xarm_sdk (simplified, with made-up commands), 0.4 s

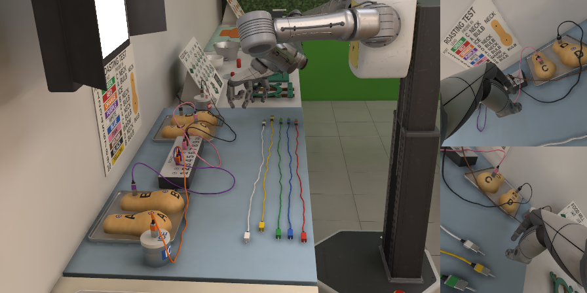R 478 -199 87, 0 -13 -99, 100 -1 0, 12, tips 15 30 134, 16 71 135, 7 47 80, -11 43 71. L 534 83 165, 7 3 -100, -98 -19 -7, 12, tips 15 -30 134, 17 -71 136, 7 -47 80, -11 -43 71. Base. Camera 372 1857 801, 12 -90 -41, -99 -11 -5
right.set_servo_cartesian([478.2, -198.7, 86.8, -179.8, 7.4, 89.3])
right.set_gripper_position(100)
right.move_thumb(15.2, 30.5, 134.2)
right.move_index(16.3, 70.6, 135.2)
right.move_middle(6.8, 47.1, 80.0)
right.move_ring(-10.6, 43.4, 70.9)
left.set_servo_cartesian([534.2, 82.7, 165.1, -175.8, 1.0, -78.9])
left.set_gripper_position(102)
left.move_thumb(15.2, -30.1, 134.4)
left.move_index(16.6, -70.9, 135.5)
left.move_middle(6.9, -46.5, 79.8)
left.move_ring(-10.6, -43.3, 71.3)
base.move(0.0, 0.0, 0.0)

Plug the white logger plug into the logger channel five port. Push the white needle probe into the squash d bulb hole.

right.set_servo_cartesian([473.8, -185.7, 81.2, -180.0, 15.4, 89.3])
right.move_thumb(15.8, 30.6, 134.2)
right.move_index(16.0, 70.3, 135.1)
right.move_middle(6.8, 46.6, 79.8)
right.move_ring(-10.6, 43.3, 70.5)
left.set_servo_cartesian([522.2, 188.4, 157.4, -175.8, 12.2, -80.6])
left.set_gripper_position(101)
left.move_thumb(15.4, -29.4, 133.9)
left.move_index(16.2, -71.2, 135.2)
left.move_middle(6.9, -46.6, 79.7)
left.move_ring(-10.6, -43.2, 71.1)
